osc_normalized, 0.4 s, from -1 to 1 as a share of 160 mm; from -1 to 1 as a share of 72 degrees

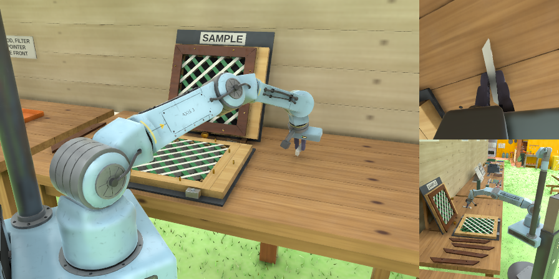R 812 222 45, 32 20 -92, 54 -84 0, 11. Base. Camera -24 -606 524, 45 81 -37, 87 -49 0

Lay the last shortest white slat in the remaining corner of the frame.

[-0.392, 0.324, 0.156, 0.000, 0.003, -0.082, 1.00, 0.000, 0.000, 0.000]
